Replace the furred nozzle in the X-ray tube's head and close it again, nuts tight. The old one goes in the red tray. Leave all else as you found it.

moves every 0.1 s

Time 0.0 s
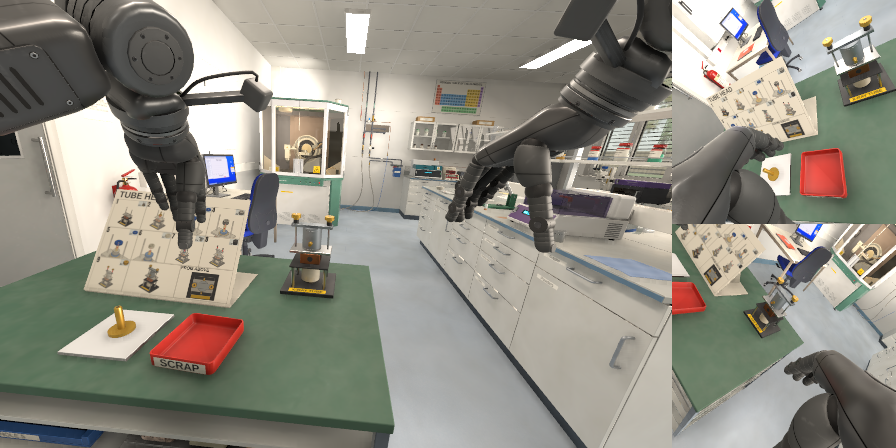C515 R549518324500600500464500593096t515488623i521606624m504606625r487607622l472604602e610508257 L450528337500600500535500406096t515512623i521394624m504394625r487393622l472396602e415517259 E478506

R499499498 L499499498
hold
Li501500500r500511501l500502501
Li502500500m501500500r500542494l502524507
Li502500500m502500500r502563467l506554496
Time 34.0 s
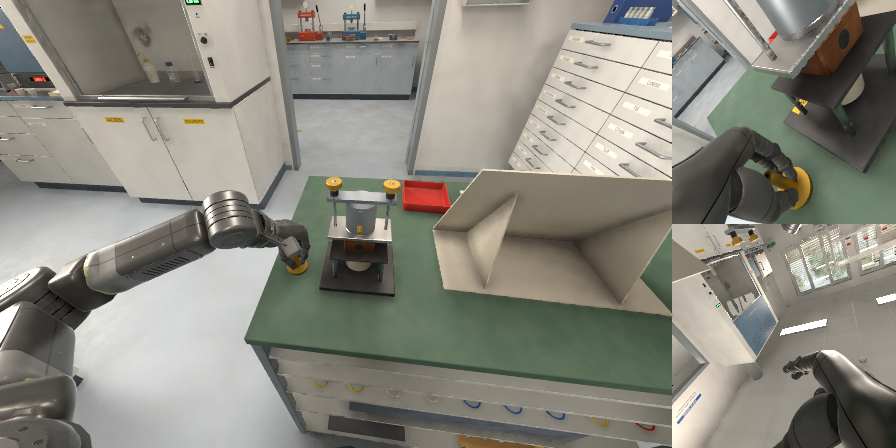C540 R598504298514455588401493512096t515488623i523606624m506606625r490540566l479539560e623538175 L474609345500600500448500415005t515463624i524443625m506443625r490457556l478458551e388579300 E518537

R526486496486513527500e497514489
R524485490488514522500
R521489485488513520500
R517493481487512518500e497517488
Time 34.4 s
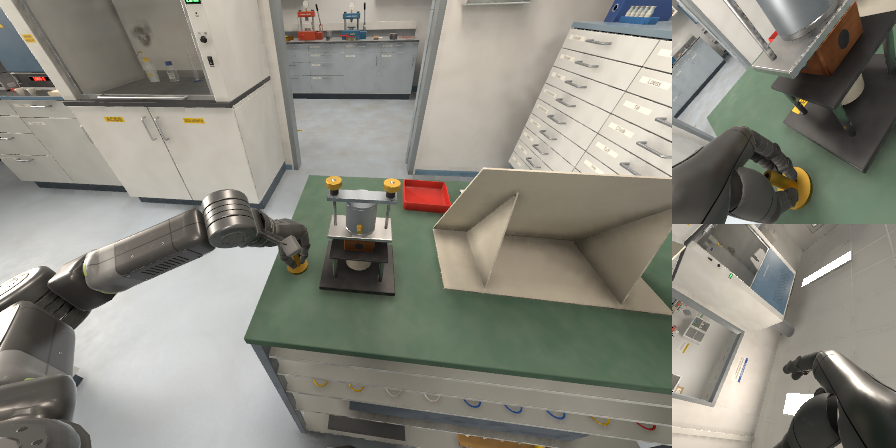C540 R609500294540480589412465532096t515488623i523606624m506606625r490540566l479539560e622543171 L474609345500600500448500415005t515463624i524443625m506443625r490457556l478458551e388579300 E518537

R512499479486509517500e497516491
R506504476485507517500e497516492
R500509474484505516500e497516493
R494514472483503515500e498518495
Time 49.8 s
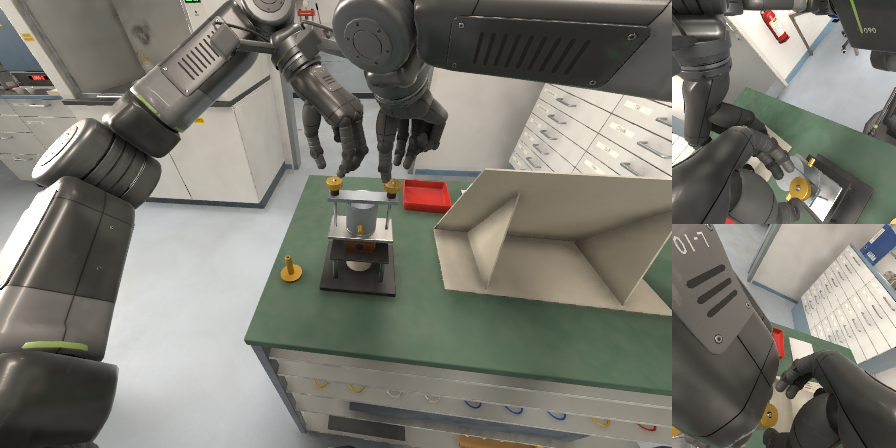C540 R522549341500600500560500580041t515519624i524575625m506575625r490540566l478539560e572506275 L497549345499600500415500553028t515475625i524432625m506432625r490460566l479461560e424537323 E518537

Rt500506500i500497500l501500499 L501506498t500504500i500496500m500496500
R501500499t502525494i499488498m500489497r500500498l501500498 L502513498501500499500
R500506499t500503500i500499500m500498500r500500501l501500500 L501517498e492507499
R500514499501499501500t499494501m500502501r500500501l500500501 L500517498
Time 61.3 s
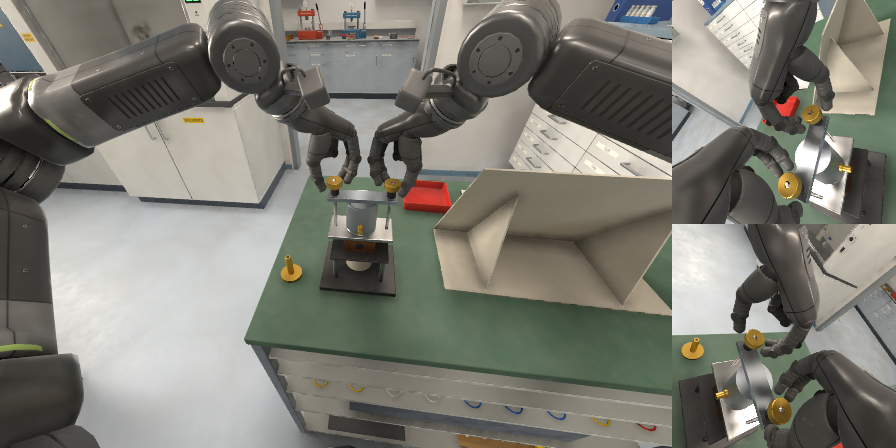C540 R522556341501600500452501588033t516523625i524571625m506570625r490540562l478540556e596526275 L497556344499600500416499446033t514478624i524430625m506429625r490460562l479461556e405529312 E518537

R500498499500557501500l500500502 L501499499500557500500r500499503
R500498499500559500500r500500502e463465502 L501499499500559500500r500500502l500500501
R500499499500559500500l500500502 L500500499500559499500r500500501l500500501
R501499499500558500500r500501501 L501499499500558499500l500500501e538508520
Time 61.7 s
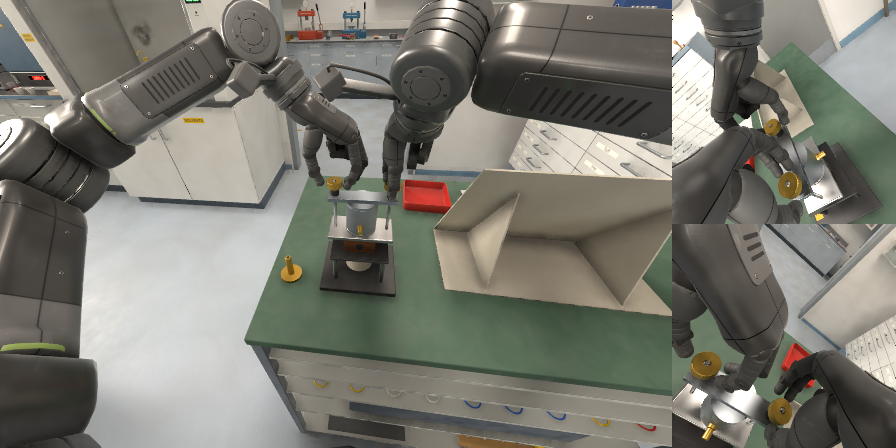C540 R522556341500600500525500597033t516523625i524571625m506570625r490539565l478540558e584514275 L497556345499600500402499519033t515477624i524430625m506429625r490460566l479461559e412535318 E518537

R501499498500542500500r500501501l501500501 L501499498500542499500
R501498498500521500500 L502499498500521500500
hold
Rl500499501
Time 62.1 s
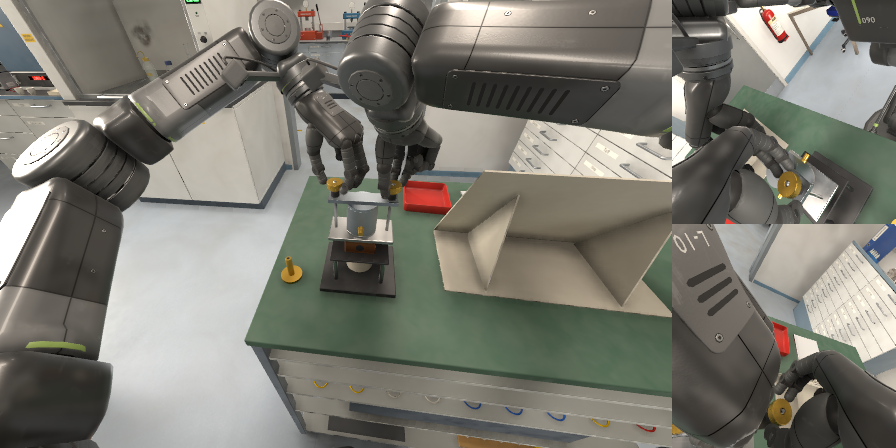C540 R522557341500600500560500580033t516523625i524571625m506570625r490540566l479540559e574511277 L498557345500600500416500554033t515477624i524430625m506429625r490460566l478461559e420537322 E518537

hold
hold
Rt499502500i500498500m500499500 Lt500499500i500501500m500502500
R500499498t499506500i500495500m500495500 Lt500495500i500504500m500505500
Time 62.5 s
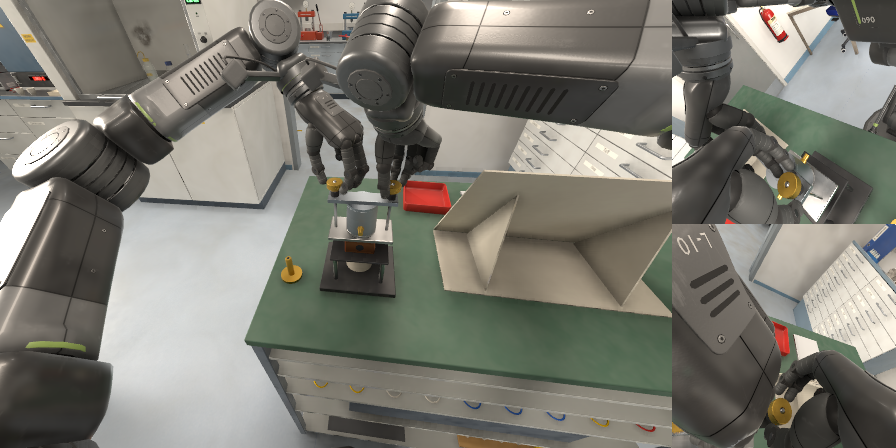C540 R522557341500600500559500580032t515523625i524570625m506570625r490540566l478539560e574511277 L498557345500600500416500554032t515477624i524430625m506429625r490460566l478461559e420537322 E518537

Ri500495500
Rt500505500i500495500m500495500 Lt500496500i500504500m500505500
Rt500499500i500495500m500495500 Lt500496500i499504500m500505500
R501499499t500499500i500494500m500500499 Lt501500500i499500500m500501500
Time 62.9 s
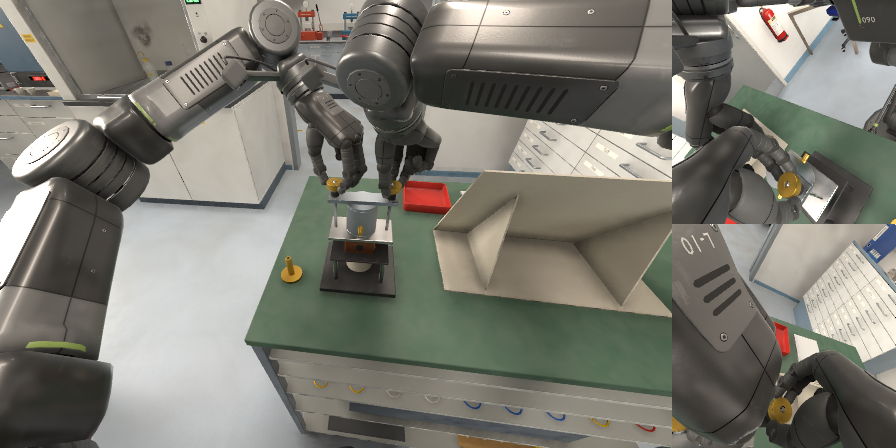C540 R522557341500600500559500580024t515527625i524565626m506566626r490540566l478539560e574511277 L498557345500600500416500554024t515473625i524434625m506435626r490460566l478461559e420537322 E518537

Rt500507498i499498499m500498499l500500499 Lt501494498i499502499m500503498
Rt501515496i499496498m500495498r500500497l501500498 Lt501487496i499505498m500505497r500500497l501499498
R500499498500499500500t501516496l501500497 L500499498501498500500t501483495i499508498m500508497
R501499498500481500500t501513496r500500497 L500498498501481500500r500500497l501499497
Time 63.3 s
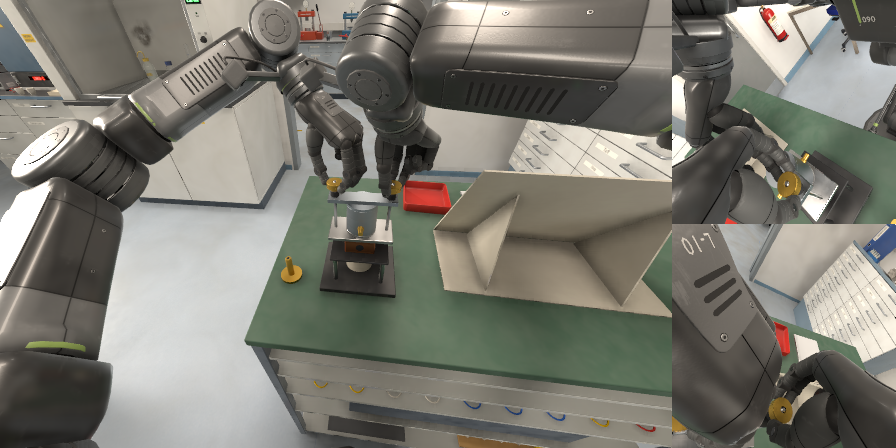C540 R522557341500600500559500581021t515528624i524564625m507566625r490540564l479539558e574511277 L498557345500600500415500553022t515471624i523434625m506435625r490460564l479461558e420537322 E518537

R501499499500459500500t501512497i499495499m499494498r500500497l501500497 L500498499500459500500i499508498r500500497e468494485
R502499499500444500500t501513497r500500497 L500498499500444500500r500500497l500500498
R501499499501440500500t500515496i499494498m500493497r500500497l501501498e545528493 L500498499500440500500m500508497r500500497l500500498
R501499499500440501500t500517495i499493498m500492497r500500497l500500498 L501498499501440500500
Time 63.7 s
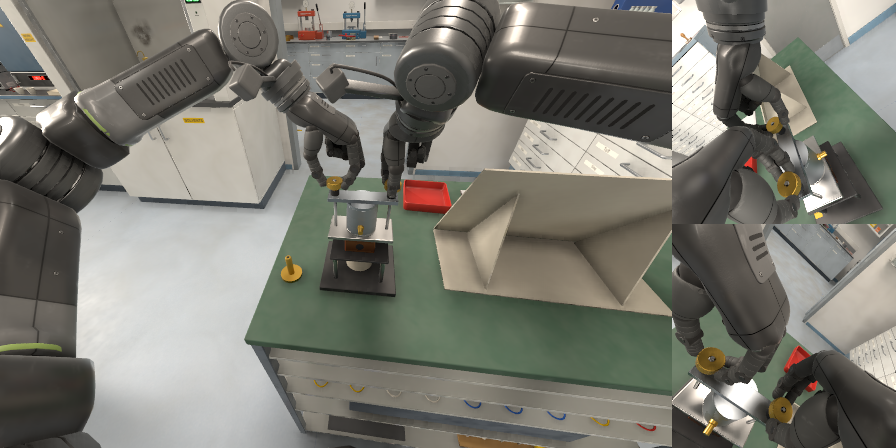C540 R522556341501600499511501599021t516529624i524563625m506565625r490540561l479539555e589518275 L497556345499600500400499503021t514471624i524434625m506435625r490460561l479460555e408533315 E518537

R501499499500441501500l500500498 L501498499501441500500t503485496r500499497l500499498
R501499500500442501500t499517495r500501497l500500498e516534505 L501498499501443499500e498475489
R501499500501443501500 L501498499500443499500
R501498500500442501500l500501499 L501498499500442499500r500499498l500499498
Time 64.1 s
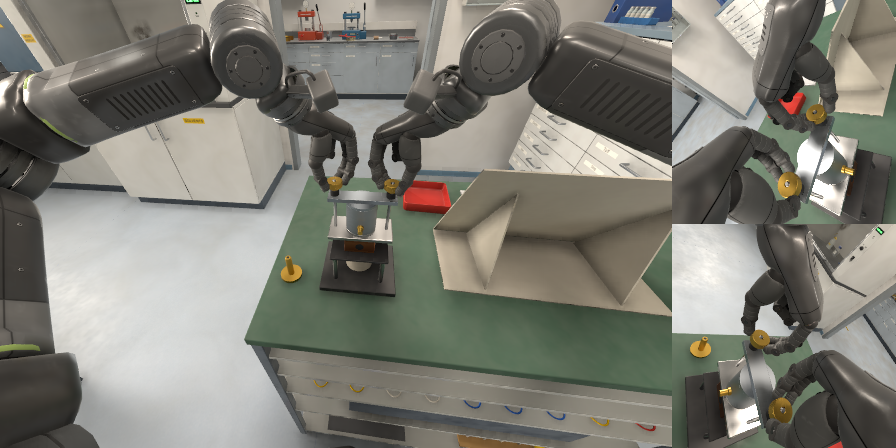C540 R522557341501600499438501578020t516528624i524563625m506565625r491540558l479539552e596530276 L497556345499600500426499433021t514471624i524435625m506436625r490459558l479459553e405525311 E518537

R501499501500440501500 L501499499500440500500e534466501
R500499501500438501500m500493498r499501499l500501499 L501499500501438500500
R500499501500437501500 L501499500500437501500m500506497r499499499
R500499500500445501500 L501498500500445501500e551474503
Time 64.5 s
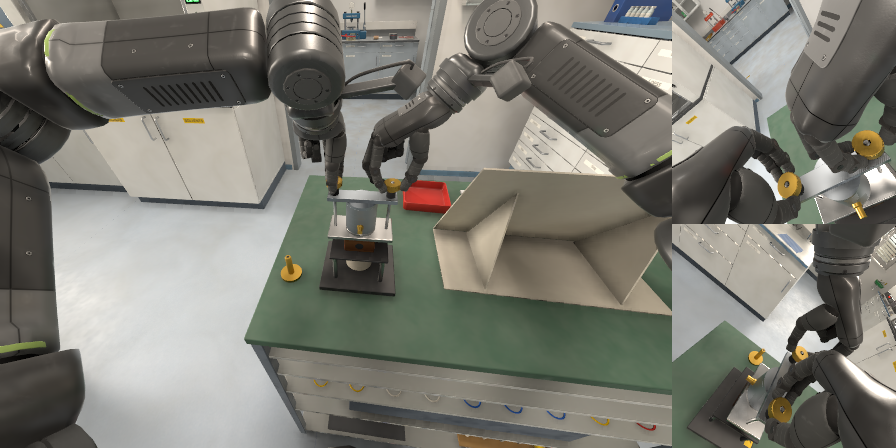C540 R522556341501600500401501511020t517528624i524563625m506564625r490541557l479541551e584538285 L497556345500600500496500400021t514472624i524435625m506436625r490458556l478458551e420512312 E518537

R499499500500467501500t497517495r500502499l500501500 L501498500500466501500
R499499500500487500500
hold
R498499500 L500498500500500500500
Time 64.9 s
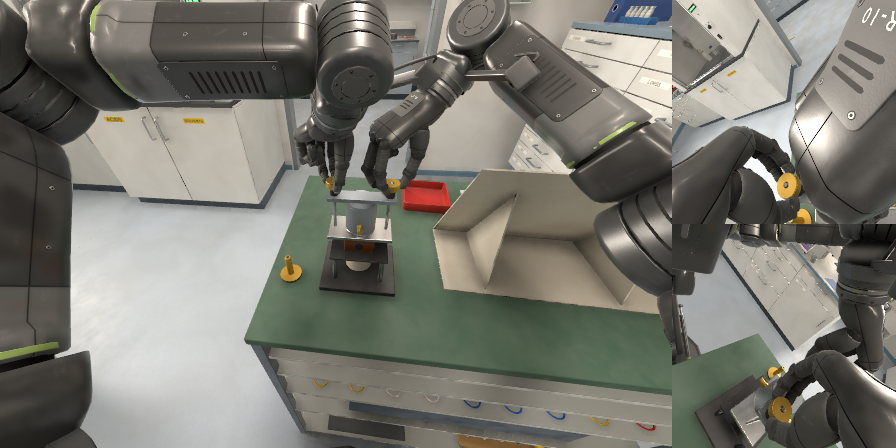C540 R522556341500600500404500471020t517529624i524563625m506565625r490543556l478542551e575537288 L497556345500600500536501407021t513472624i523436625m506436625r490458556l478458551e428508312 E518537

Rt496514496i499494498m500494498 Lt504486496i499505499m500506498r500499500
R498499500500502500500t498506498i499497499m500497499 L500499500500502500500t502494499i500502500m500502500
R498499500500504500500t500499500i500501500m500501500 L500498500499504500500t500501500i500499500m500499500r500501500
R499499500500509500500 L500498500499509500500t500501500r500501500
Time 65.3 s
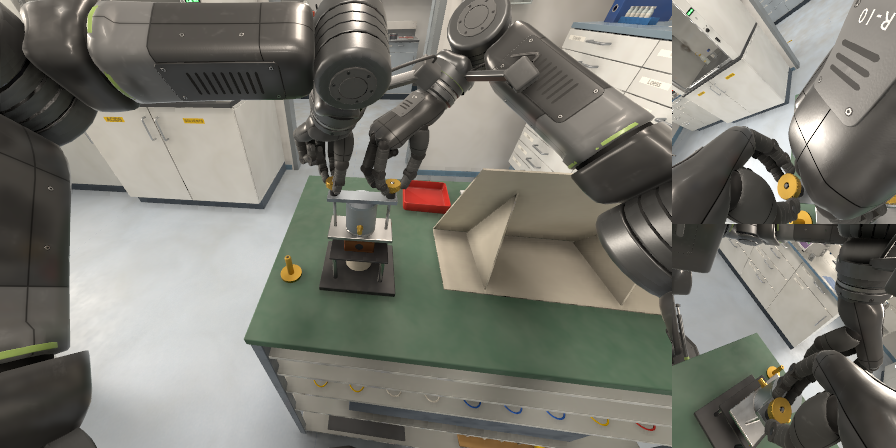C540 R522556341500600501403500474023t517527625i525564625m506565625r490543556l478542551e575537288 L497556345500600501532501405024t513474624i524435625m506435625r490458556l478458551e427509312 E518537

R499499500500515499500t500499500i500502500m500502500 L500499499499515500500t500501500i500498500m500498500
R500499499500530499500t499499500i500502500m500503500 L500500499500529500500t500501500i500497500m500497500
R500499498500545500500t499496500i500505500m500505500e541501484 L500499498500544500500t500501500i500497500m500496500
R500499498500555501500t498497500m500503500r500499502l500500503 L499499498500555500500e456527496
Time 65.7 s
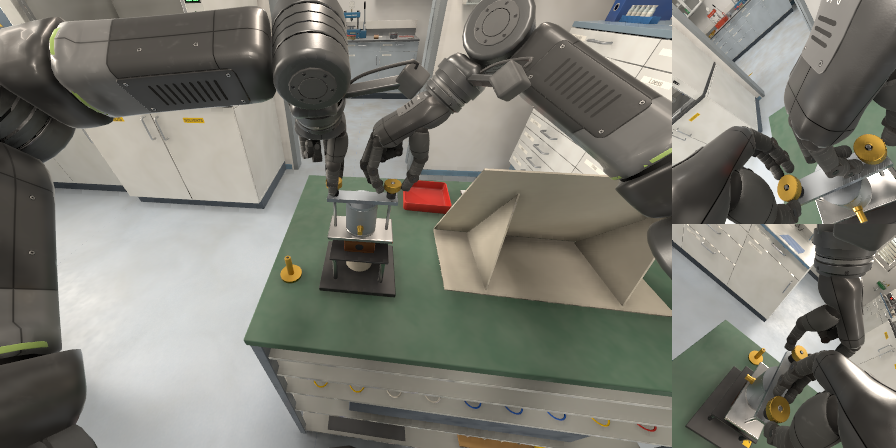C540 R522556341501600500400501509028t517525625i525567625m506569625r490543556l478542551e586538284 L497556345500600500499500400029t513476625i524433625m506432625r490458556l478458551e418513311 E518537

R500498498500558501500i499503500m500502500r500498506l500499504 L499498498500558500500t501501499
R500498498500558501500t499500500r500498504l501498506e524475478 L500499498500559500500
R500498498500558501500r500498506 L500499499499559500500t501501500i500499500r500502503l500500503
R500499498500557501500r500499505l500500502 L500499500499558499500i500498500m500499500r500501506l500501504
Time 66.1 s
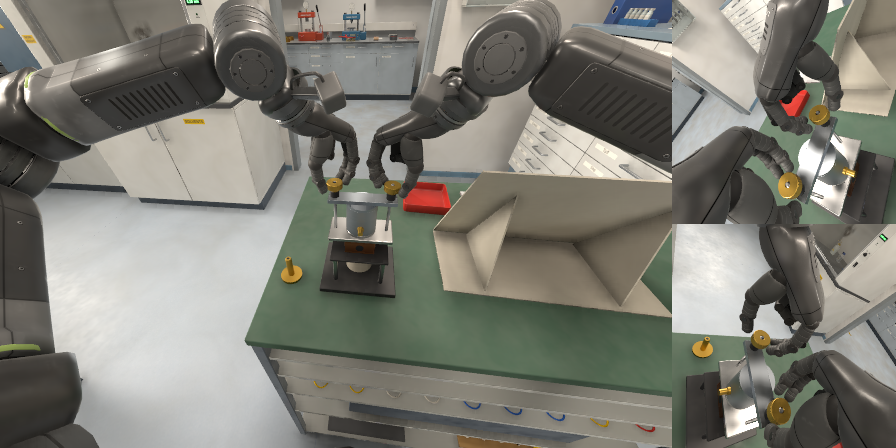C540 R522557341501600500442501582032t516523625i524570625m506570625r490540563l479540557e596531276 L497557345498600500423499437031t514477624i524431625m506431625r490460558l478458553e405525311 E518537

R500500499500557500500t499500500l500500502 L500500500499557499500t501500500r500501504l501502506
R500499499500557500500r500500502e474465499 L501499500500557499500t501499500r500500503
R500498499501559500500r500500501 L501499499500558499500r500499504l500500502
R501498499501559500500 L501499498500559500500r500500504l500500502e530513519
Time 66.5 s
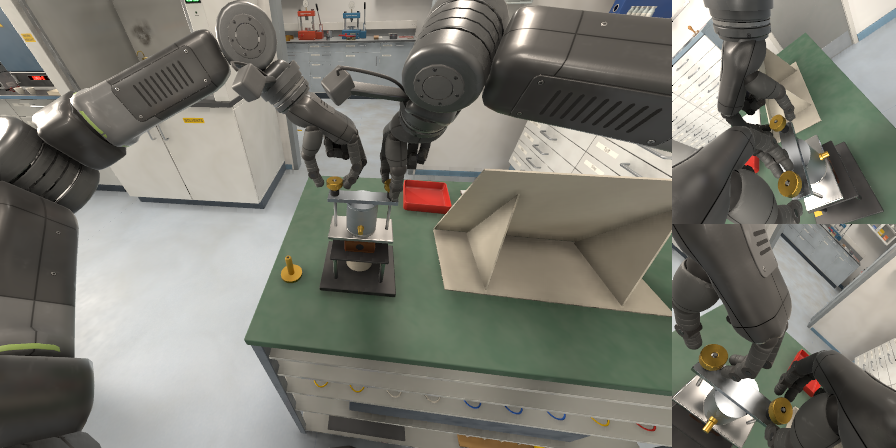C540 R522557341500600500514500599032t515523625i524570625m506571625r490540566l478540559e588517275 L497556345499600500400499507032t514477624i524430625m506430625r490460563l478460557e408534316 E518537

R501498499501558500500 L501498498500558500500r500500502
R500498498500544500500l501499501 L502498498501544499500r500500502l501501502
R500499498500522500500 L501500498500522499500
Lr500500501
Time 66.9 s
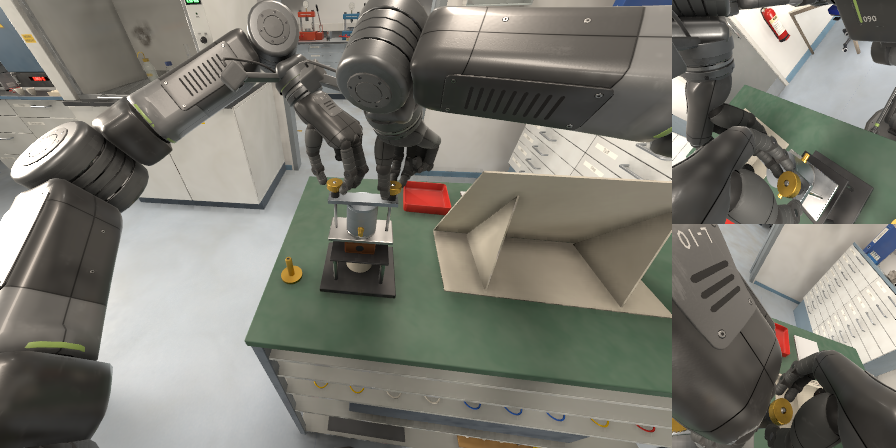C540 R522557341500600500559499581032t515523625i524570625m506571625r490540566l479539560e575512278 L498557345500600500415500553032t515477624i524430625m506430625r490460566l479461560e420537321 E518537

R501499498500501500500 L501498498
hold
hold
Rt500505500i500496500m500496500 Lt500497500i500502500m500503500
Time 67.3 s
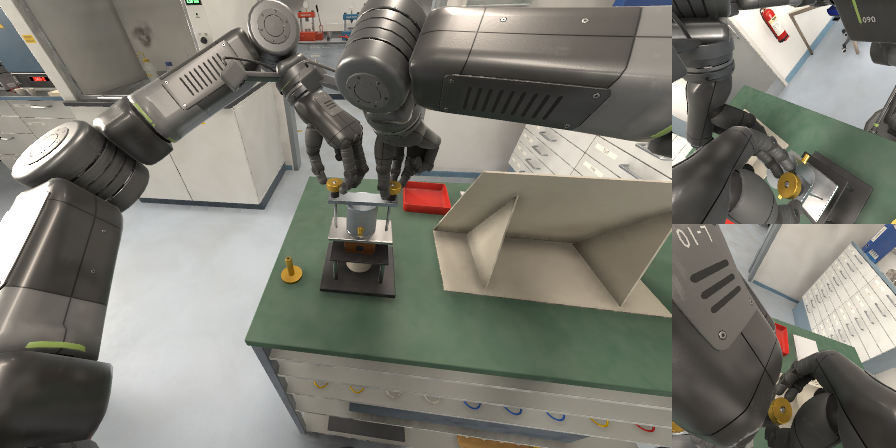C540 R522557342500600500560500580032t515523625i524570625m506571625r490540566l479539560e574512278 L498557345500600500415500553032t515477624i524430625m506430625r490460566l479461560e420537322 E518537

Rt500506500i500495500m500495500 Lt500496500i500503500m500504500
Rt500506500i500495500m500495500 Li500503500m500504500
R501498498t500501500i500495500m500495500 Lt500496500i500503500m500505500
Ri500495500m500499500 Li500504500m500505500
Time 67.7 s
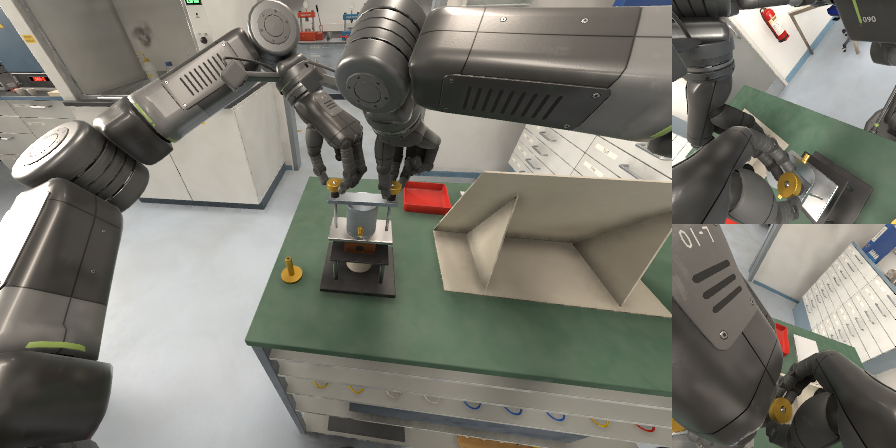C540 R522557341500600500559500580024t515526625i524564626m506566626r490540566l479539560e574512278 L498557345500600500415500553024t515472624i524433625m506434625r490460566l479461560e420537322 E518537

Rt500503499i500499499m500499499 Lt500499500m500499500
Rt501512497i499496499m500495498r500500499l500500499 Lt501495499i500501500m500503499
R500499498t501519495i499494498m500492497r500500497l500500497 Lt501486496i499505498m500507497r500500497l500500498
Ri499492498l501500497 Lt502485496i499506498m500508497
Rm500492497r500500497 Lt501485496i499507498m500509497r500500497l501500497
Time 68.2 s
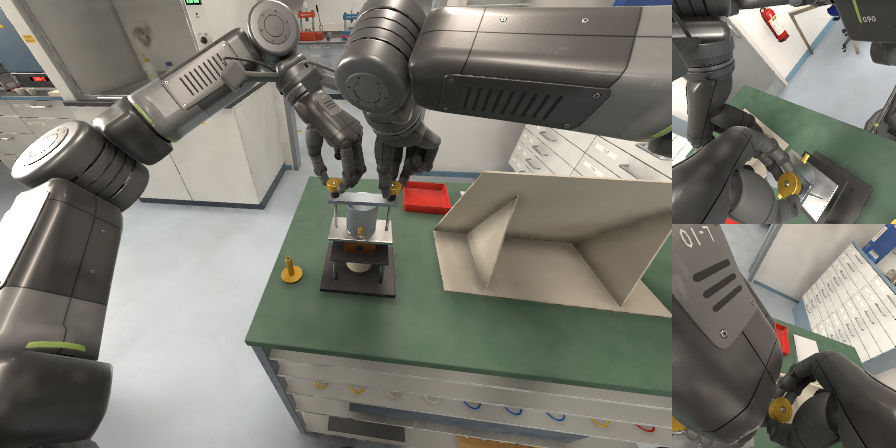C540 R522557341500600500559500580021t515529624i524563625m506565625r490540563l479539557e574512278 L498557345500600500415500553021t515471624i524434625m506435625r490460564l479461558e420537322 E518537

R501499499500493500500r500500497l501501497 L501499499500494501500r500500497l501499497
R501499499500472500500t502517495e524506494 L500499499501473501500r500500497e478495490
R501499499500452501500r500500497l500500498 L500499499501452501500r500500497l500500498
R501499498500442501500t502518495r500500497l500500498 L500499499501441500500r500500497l500500498e461488478
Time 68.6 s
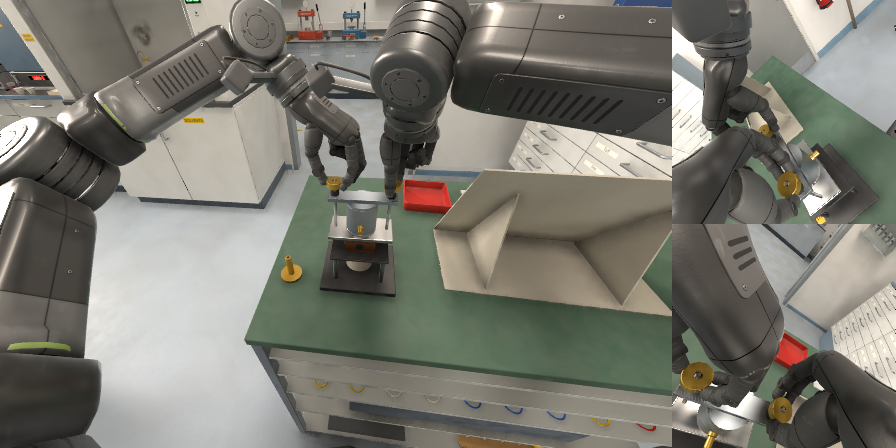C540 R522556341500600500532500595020t515528625i524563625m506565625r490540560l479540554e582514276 L497556345499600500403499525021t515470624i524434625m507435625r490460561l479460555e413535319 E518537

R501499499500440500500t501521493i498491497m499491496l500500498 L501499499500440499500t502483495i498509498m499510496l500500498
R501499499500440500500t501522493i498490497m499490496r500501498l500501498 L501499499500440499500t503480493i498510497m499511495r500499497l500499498
R501499499500442500500t501524492i498489496m500489496e522533502 L501499499500443499500t502481494i498509498m499510496l500499498e492475485
R501498500500443501500r499501499l500501499 L501499500501443500500t502479493i499510497m500511496
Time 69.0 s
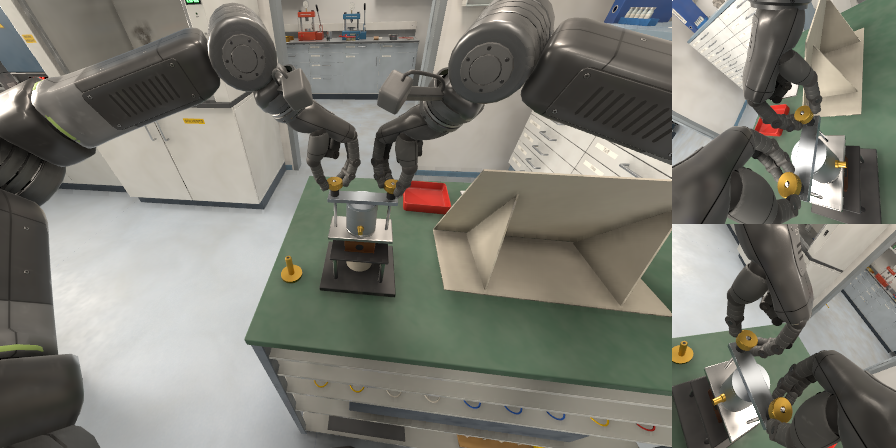C540 R522557341501600499447501585020t516529625i524563625m506564625r491541558l479540552e595526275 L497556345499600500419499442020t515471624i524435625m506436625r490459557l478459552e404528312 E518537

R501498500501443501500r499501499l500501499 L501499499501442500500m500510496r500499499l500499499
R501499500501441501500 L501499500500441500500l500499499
R500499500501439500500 L501499500500439500500r499499499e538466502
R500499500500437500500m499490496r500501499 L501499500500437500500
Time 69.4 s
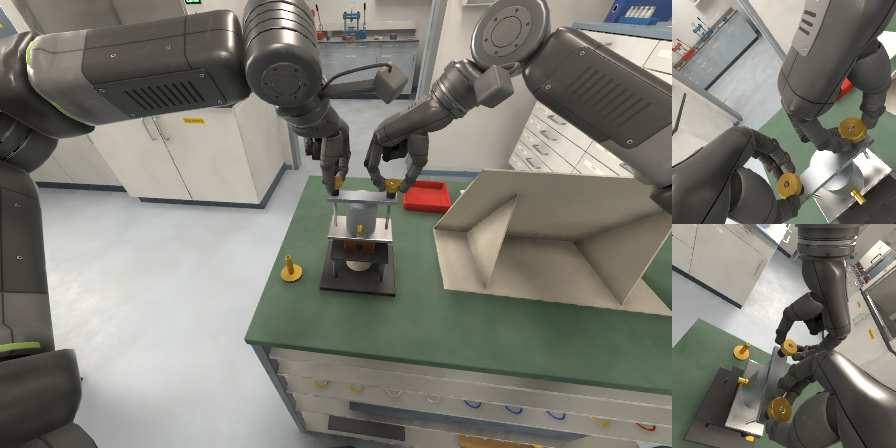C540 R522556341500600500403500523020t517528625i524563625m507564625r490541557l478541551e591537281 L497556345500600499483499401020t514471624i524436625m507436625r490458556l478458551e412516311 E518537

R500499500500437500500 L501499500501437500500
R499499499500453500500 L501499500501453500500e543479502
R499499499500475500500 L500499500500475501500
Lt505478492i498507498r500499500
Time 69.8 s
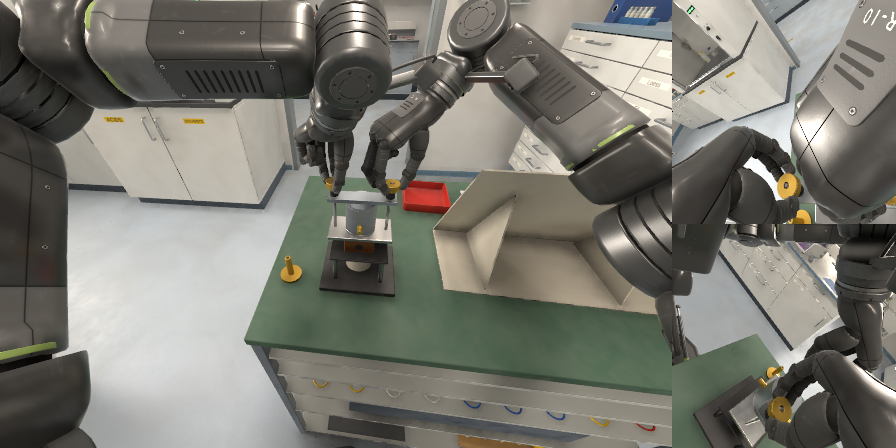C540 R522557341499600500404499472020t517529625i524563625m506564625r490542556l478541551e575538288 L497556345500600501534501406020t513471624i524437625m507436625r490458556l478458551e427508311 E518537

Rt498523492r500501499l500501500
L500499500500500500500
hold
Rt498515496i499493498m500494498 Lt503485496i499505499m499506498
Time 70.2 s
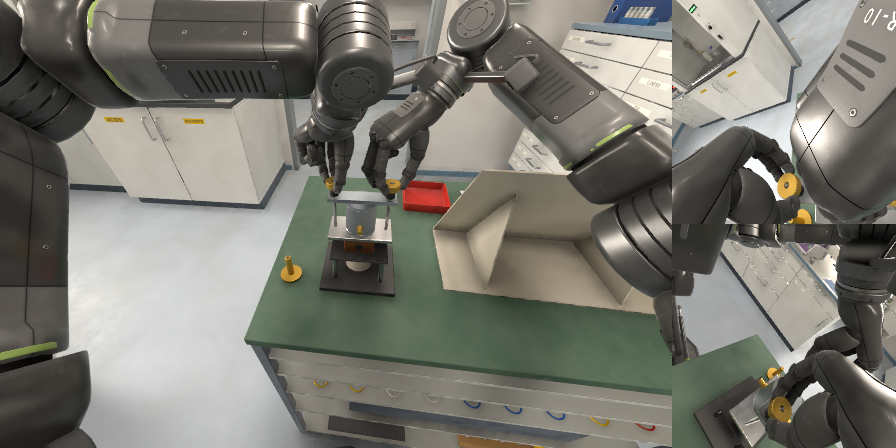C540 R522557341499600500404499471020t517529625i524563625m506564625r490543556l478542551e575538289 L497556345500600501535501407020t514471624i523436625m506436625r490457556l478458551e428508311 E518537

R499499499500502498500t500504499i500498499m500498499 L500499500499502500500t501496500i500501500m500501500
R499499499500506498500t500499500i500501500m500501500 L500499500499506500500t500501500i500499500m500499500
R499499499500511499500t500499500i500501500m500501500 L500500500499511500500t500501500i500498500m501498500
R499499499500520499500t500499500i500502500m500502500 L500500499500520500500t500501500m500497500
